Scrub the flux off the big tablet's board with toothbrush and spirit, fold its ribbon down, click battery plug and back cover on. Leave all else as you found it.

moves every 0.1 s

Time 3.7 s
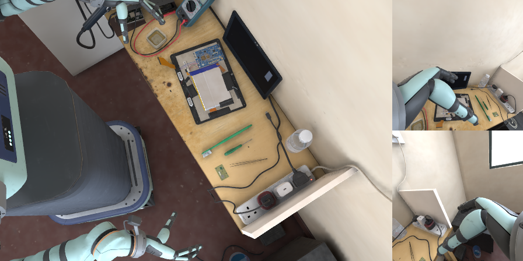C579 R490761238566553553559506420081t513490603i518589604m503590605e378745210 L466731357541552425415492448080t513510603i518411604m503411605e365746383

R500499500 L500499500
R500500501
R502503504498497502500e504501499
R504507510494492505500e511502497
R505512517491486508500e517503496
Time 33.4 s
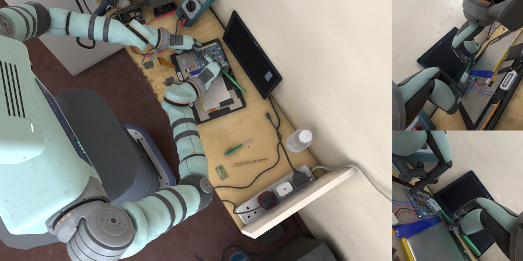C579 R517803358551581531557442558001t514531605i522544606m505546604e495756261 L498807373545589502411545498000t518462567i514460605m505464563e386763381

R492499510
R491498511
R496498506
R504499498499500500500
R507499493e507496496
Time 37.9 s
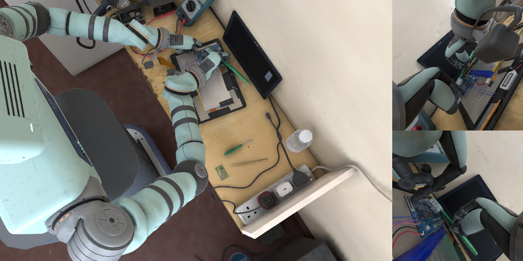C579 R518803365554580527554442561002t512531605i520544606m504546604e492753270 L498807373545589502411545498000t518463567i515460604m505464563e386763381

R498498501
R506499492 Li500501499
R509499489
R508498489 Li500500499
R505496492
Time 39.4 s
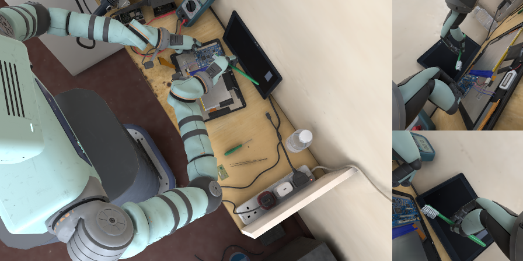C579 R523792357554580527554442561001t510532604i519544606m506548604e501751259 L498807373545589502411545498000t518463567i514459605m505464563e386763381

Li499495501
hold
Li499495501
Rt506523490i496487494m499489495
Li499494501
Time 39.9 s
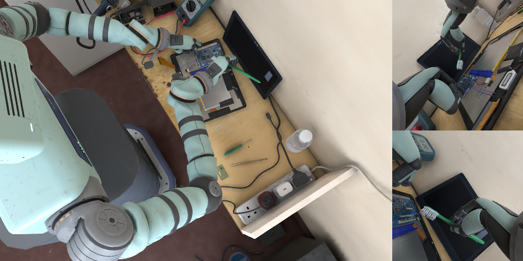C579 R523792357554580527554442561001t510532604i520543605m505548605e501752259 L498807373545589502411545498000t518463567i514459605m505464563e386763381

R499498499499500500500
R496495498497497499500 L500497499
R492491497494493498500 L499492499
R486486495489489496500 L495485497500499501500
R480482493485484495500t507524490i498487494m500489494e520480494 L487479494500498502500i500501500
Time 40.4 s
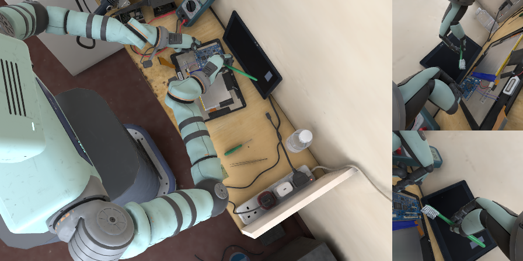C579 R519788355554581523543449575001t510531604i519544606m504547605e504749257 L496803373544590502410544497000t518463567i514457605m505464563e385762381

R479480491483481498500e526472495 L476477490500497504500i500502499
R480480490482481502500e527468496 L468477486499497506500i500502499
R483480489482480506500i494486493m500490495e527462497 L464478484499497507500
R485479489482480509500 L464479484500497506500
R486479489481480511500 L465486485500497505500
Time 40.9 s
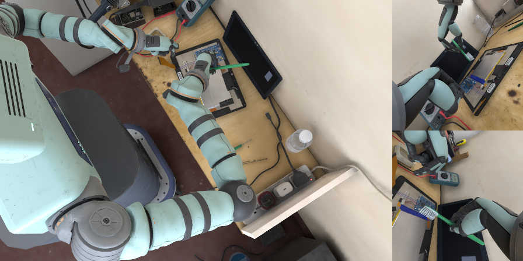C579 R509778350540591513512481597001t510531605i519543605m506547604e518730255 L477791365534594504406534491000t518463567i514459604m505464563e370761379

R486480490481480511500t508524489i497488494m499491496 L468494487500497504500
R486480490481480511500 L474506489500499503500e479497492
R487481489481481511500i500489495m498492496 L480517492e483497493
R489485487483483511500 L490519496e491500493
R493492484486485510500 L500514499e501503496
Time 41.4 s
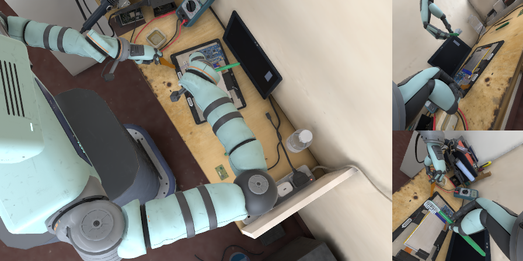C579 R501770342521597492477513596002t514531605i521545606m505547604e525705258 L467798362531595504405531490000t518463567i514459604m505464563e360761374

R502505476491491508500t504524489i496484493 L509505502e510503502
R511518467495496506500i494483492 L514497504e515502506
R515526461497499504500 L516492504i500501500e517502508
R516530458498501503500i498485493 L517489505e519501508
R517531458499501502500 L518491506e520501508
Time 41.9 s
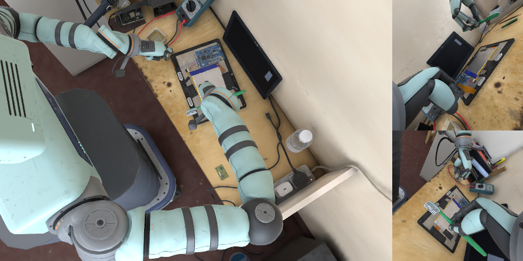C579 R508783323513598486470518594002t513532604i517545606m505546604e527707244 L476796365530595504405531490000t518463567i514460605m505464563e367762377

R517531459499501502500 L519494506e521501507
R516531460499501503500i500486494 L519498507e521502506
R516530463499501502500 L519501507500499500500e520501505
R513528471499501501500 L517505506i500499500e518501503
R508525480500501501500t502523490i500484494 L515507505e515501501
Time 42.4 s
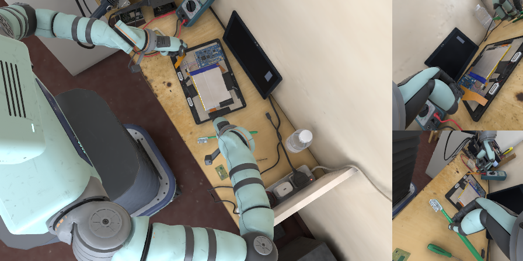C579 R516800304509598484471518594001t514532604i517546606m505545604e525714228 L486797368530595504405530489000t518463567i515460604m505464563e378762380

R503520490 L512509505e513502500
R500515497 L509510504i500501500e510502499
R499509500 L507510503i500502500e508502498
R499504500 L505509502i500501500
Rt501523490i499484493 L503508501
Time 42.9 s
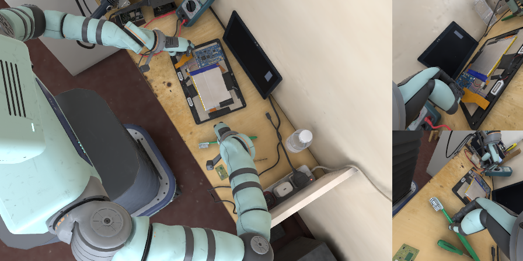C579 R517807302508598484471517594002t513531605i517546606m505546604e523719227 L491803370530595504405530489000t518463567i515461604m505464563e383763379

L501506500i500499500
L500503500
L500499499
L500492497500499500500
L499485494500497501500
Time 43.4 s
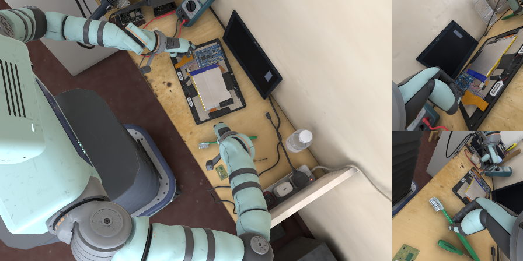C579 R516807302508598484471517594002t513531605i516546606m505546604e523719227 L492803369530595504405530488000t518463567i515462604m505464563e384764378

L498480490499492502500
L497478488499487503500
Rt501524490i500485494m500494497 L498481490500487503500
L498487493500490502500
L499493497500494501500
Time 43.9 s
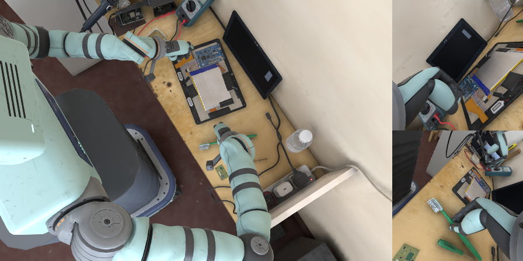C579 R517807302508598484471517594002t512532605i517546606m505547605e523719227 L491794365524597508408526469000t518463567i515462604m505464563e386770367

hold
L499499500
hold
Rt503523490m499491496
hold
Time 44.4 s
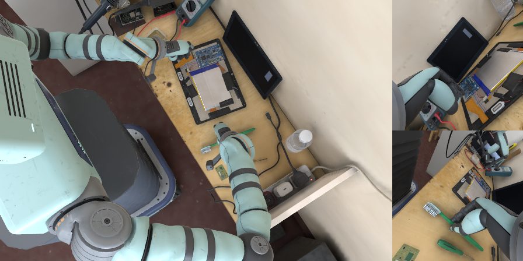C579 R516807302508598484471517594002t510532605i517545606m505547605e523719227 L491794365524597509409526468000t518463567i515462604m505464563e386770365

hold
hold
R499499500
R498499500
hold
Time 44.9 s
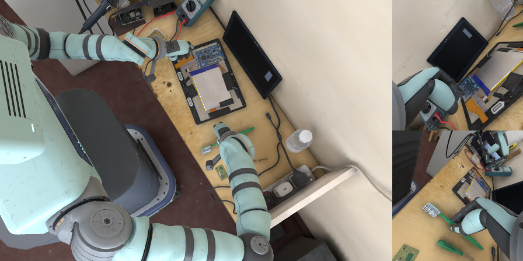C579 R516807302508598484471517594002t510532605i517545606m505548605e523719227 L491794365524597509409526469000t518463567i515462604m505464563e386770365

hold
Li500499500
Lt500500506i499492502
Lt498506523i498478504
Lt496526536i497461503
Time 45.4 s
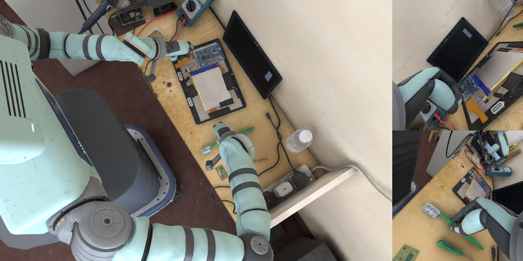C579 R516807302508598484471517594002t510532605i517545606m505548605e523719227 L491794365524597509409526469000t517464581i514451607m505464563e386770365

Rt505523490i500487494m500490495 Lt495545529i498460500
Lt497541514i500467496
hold
R499498500i496490495m498490494
Lt499505499
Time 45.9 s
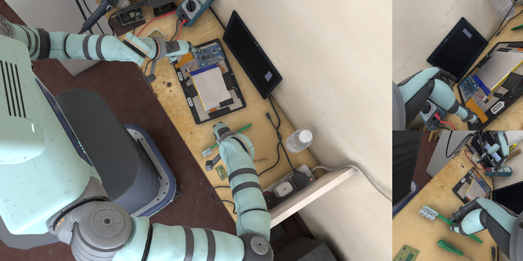C579 R516807302508598484471517594001t510532605i521543605m506548605e523719227 L491794365524597509409526469058t513509604i513413605m505464563e386770365

hold
Rt506523489i497489495 Lt500501500
hold
Rt505518493i498491497m499492497 Lt500497501i499503501
Rt501506498i498497499m500497499 L499499499500500501500t500492501i500508499
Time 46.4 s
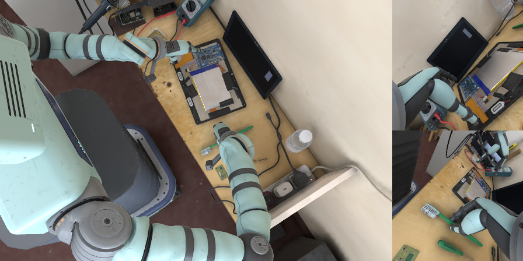C579 R516807302509598484471517594002t511532604i521544606m505548605e523719227 L491794365524597509409525469058t513509604i513414605m505464563e386770365

Rt499500500i499500500m500501500 L500500498499499502500t500490498i500512493
Rt499499500i499501500 L500500498499499503500t500488493i500512489
Rt500499500i500502500m500502500 L500500497499498503500t500489488i500510488
R499498500t500498500i500503500m500502500 L500501497498498504500t500490488i500509492
Rt501495500i500508500m500506500 L500502497498498504500t501489492i501510496
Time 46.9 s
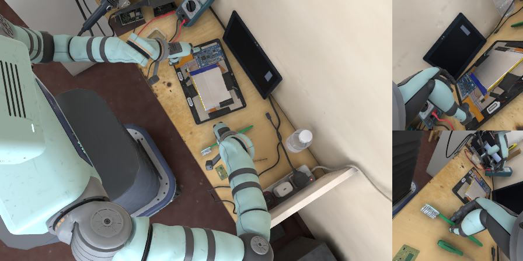C579 R516807302508598484471517594008t510528605i520547606m505551605e523719227 L491795363517598507408519465030t513491593i513434592m505464563e389771363

R499495500i500508499m500506500 L500502497498498504500t501489496i501509499
R498491501t502497499i500506499m500503500 L500502497498498505500t501491499i502511500
R498485502t502499500i500502500m500499501 L500501497498498505500t501490500i501505500
R498480503m500498500 L500501497498497504500i501505500
R497475506503503499500t501500500m500499500 L500502497498497504500t500495500
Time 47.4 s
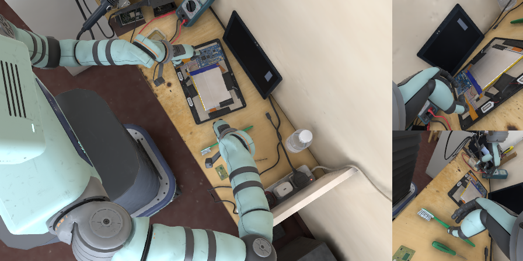C579 R516800304509598485472517595016t512525605i520554606m505554605e524715227 L491797362509600503409509460010t515477591i515445592m505464562e393772360

R499473508507507497500 L500502497498498504500t499505499i500503499
R500472509512512496500 L500501497499498504500t500500498i501507497m500500498e509499500
R501471511517516495500 L500501496498498504500t500499500i499500500m501500500e509498503
R502471513519517494500 L500502497498498505500e509498503
R502471513519517493500 L500501497498498505500i499498501m500500501e509498503
